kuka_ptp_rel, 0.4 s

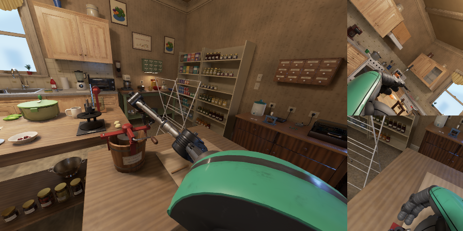R joints 63 52 -28 68 13 -104 102, 546 -604 1069, 32 -13 -94, -37 -93 1, 21, tips 16 29 124, 23 64 124, 7 65 125, -10 43 56, -22 42 51. L joints 17 -4 13 134 13 -45 67, 529 255 1245, 83 -54 9, -51 -82 -25, 96, tips 15 12 123, 21 -106 124, 4 -106 125, -13 -107 122, -28 -104 102. Torso joints 283. Base. Head -60 18. Camera 75 -81 1386, 45 -82 -35, -86 -50 7

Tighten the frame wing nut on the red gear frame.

R: PTP_REL {A1 -0.19, A2 6.41, A3 0.72, A4 0.14, A5 17.01, A6 14.20, A7 -45.79}
R: GRIP(44.8)
R: SET_thumb({thumb_x 0.3, thumb_y -10.3, thumb_z 1.2})
R: SET_index({index_x 0.0, index_y 11.7, index_z 1.0})
R: SET_middle({middle_x 0.0, middle_y 11.6, middle_z -0.1})
R: SET_ring({ring_x 0.6, ring_y -1.2, ring_z 4.7})
R: SET_little({little_x 0.4, little_y -1.8, little_z 3.8})
L: PTP_REL {A1 0.05, A2 0.03, A3 0.02, A4 -0.10, A5 0.03, A6 0.03, A7 0.00}
